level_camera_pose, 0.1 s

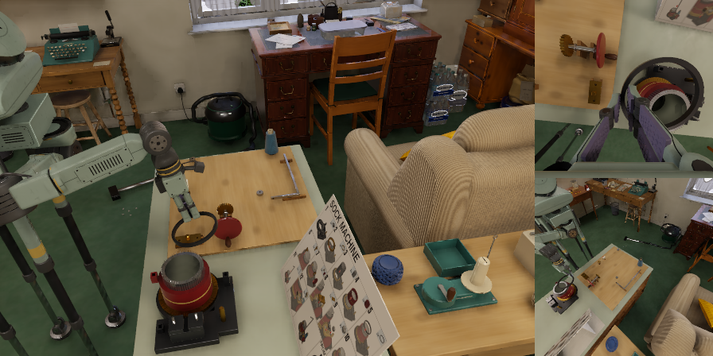R -253 737 867, 18 98 0, 29 -6 -95, 10. Base. Camera 942, -3 59 81, 100 5 0
R437684467518598500529494405010 B500500500

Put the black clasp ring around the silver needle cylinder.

R433685455507600500521498402000
